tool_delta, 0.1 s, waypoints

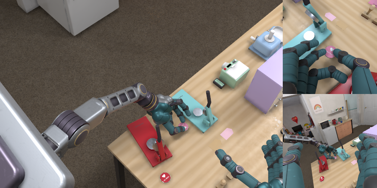R 410 1221 537, -33 7 94, 91 29 30, 202, tips 0 -119 232, 37 116 235, 0 116 235, -37 116 235. L 225 1631 867, 67 74 -6, -7 -2 -100, 24, tips 0 27 231, 37 -52 235, 0 -26 236, -37 34 156. Camera 1701, 1 84 54, 100 -1 0

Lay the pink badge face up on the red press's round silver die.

R501500500500500500500 L465481427491500511485t500492497i500500500m500510497r500500501
